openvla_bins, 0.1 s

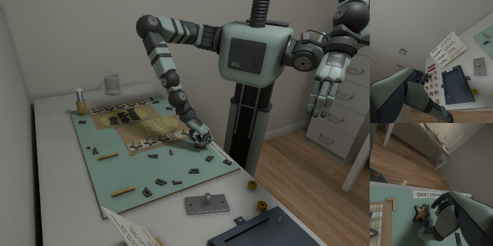R 58 81 970, -5 86 51, 92 24 -32, 19, tips 14 17 91, 14 61 92, 5 37 62, -8 34 55. L 304 -47 579, -5 86 51, 52 -41 75, 81, tips 13 10 103, 18 -89 104, 3 -89 105, -11 -90 102. Base. Camera 584, 5 -86 -50

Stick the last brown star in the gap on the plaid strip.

128 132 130 128 128 128 64 128 128 128 128 128 128 128 128 128 128 128 128 128 128 128 128 128 128 255 128 128 128 128 128 128 128 128 128 128 128 128 128 128 128
